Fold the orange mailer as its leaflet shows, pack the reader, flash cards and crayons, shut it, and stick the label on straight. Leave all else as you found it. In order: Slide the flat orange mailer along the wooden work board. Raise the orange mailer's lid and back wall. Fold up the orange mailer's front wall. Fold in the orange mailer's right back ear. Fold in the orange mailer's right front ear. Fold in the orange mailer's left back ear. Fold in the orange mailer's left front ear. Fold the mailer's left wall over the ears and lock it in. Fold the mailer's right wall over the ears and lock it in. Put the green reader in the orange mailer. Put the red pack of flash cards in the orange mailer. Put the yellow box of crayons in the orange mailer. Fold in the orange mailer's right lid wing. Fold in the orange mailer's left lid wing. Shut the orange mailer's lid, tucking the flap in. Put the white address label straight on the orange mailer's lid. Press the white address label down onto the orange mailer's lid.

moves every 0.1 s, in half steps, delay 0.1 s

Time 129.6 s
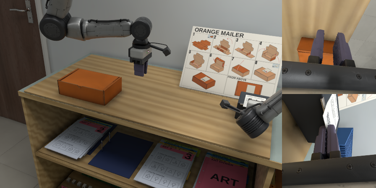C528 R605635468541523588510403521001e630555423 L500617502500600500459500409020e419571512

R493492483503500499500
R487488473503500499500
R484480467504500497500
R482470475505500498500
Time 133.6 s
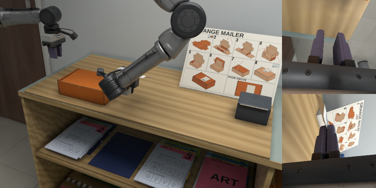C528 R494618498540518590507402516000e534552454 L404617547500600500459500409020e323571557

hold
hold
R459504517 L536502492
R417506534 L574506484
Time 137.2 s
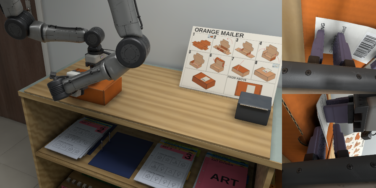C528 R443632519540518590507402516017e493580466 L451636537500600501459501409020e370581546

R490500477
R479502453
R476504442e477500458
R479506449497500501500e477498457
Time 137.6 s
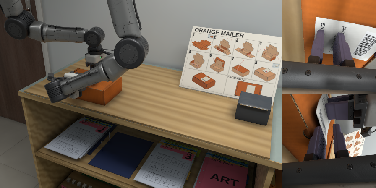C528 R440632511540518590507402517017e490580460 L451636537500600501459501409020e370581546

R485520463488500505500
R493534483481500510500
R499540497476500512500
R504538505475500509500 L498512495
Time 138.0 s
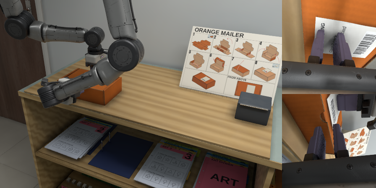C528 R437638506538532587513405529017e488580456 L451636537500600501459501409020e370581546

R510524516480500508500 L491512482
R512512524487500507500 L484512465
R508504515494500503500 L479512453
R506504510497500501500 L475512449
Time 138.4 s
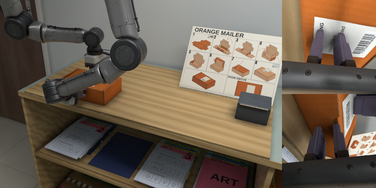C528 R439641509537542583517409538018e490579457 L449637532501600502460502408022e368582544

L476512451
R504502509 L476510451
L474510450
L475510453
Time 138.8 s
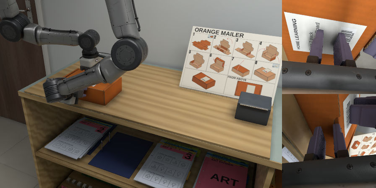C528 R439642509537543583518410539017e491579458 L445637524501600502460502409021e365583539

L483508468
hold
hold
hold
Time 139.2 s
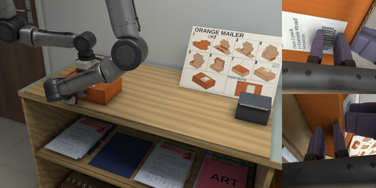C528 R439642509537543583518410539017e491579458 L444637521501600502460502409021e364583538

R495490484495500502500 L491480495
R493474462491500504540 L485454499496502503539
R508458450488500505540 L468444517
R533450454488500505540e559472470 L446448530
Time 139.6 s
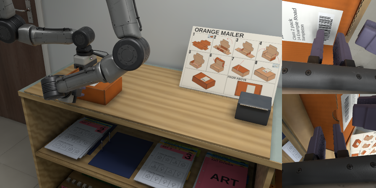C528 R440635501535550579520413545023e495577453 L439628523500600500459500409020e360583540

R551444459488500505540e574462471 L428450539
R561440457488500505533e579452469 L418452541
R566436455488500505500e582444468 L413454542
R567436458488500505500 L413456542
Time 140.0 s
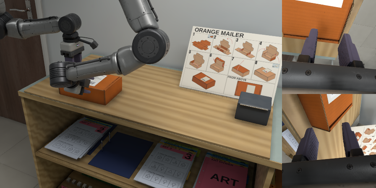C528 R452623493533558575524418553054e511567446 L423618530500600500459500409049e343580547

R567438458488500505500 L414454543
R561442460488500505500 L421456540
R540464476 L451474524
R515488492
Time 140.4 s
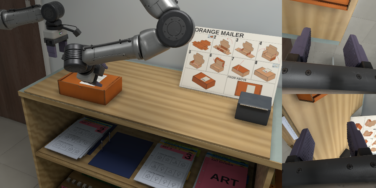C528 R464612485531565570526424559060e525554440 L407610538500600500459500409060e328574553

L499500502
hold
hold
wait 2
R497502501
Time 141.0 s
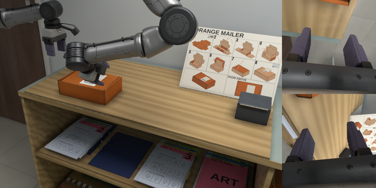C528 R464612485531564570526423559060e525554440 L408610538499600500459500409060e328574553

hold
hold
hold
hold
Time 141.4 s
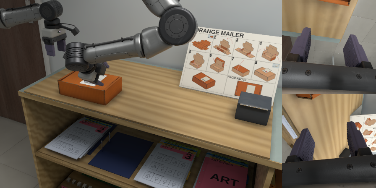C528 R464612486531564570526423559060e525554440 L408610538499600500459500409060e328574553

hold
hold
hold
hold
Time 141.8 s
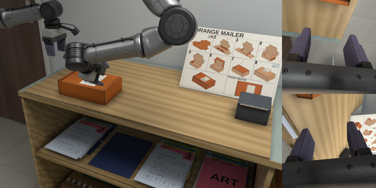C528 R464612486531564570526423559060e525554440 L408610538499600500459500409060e328574553

hold
hold
hold
hold
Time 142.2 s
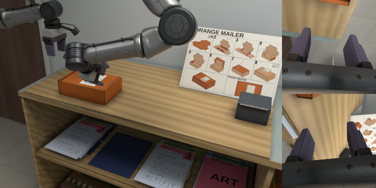C528 R464612486531564570526423559060e525554440 L408610538499600500459500409060e328574553

done
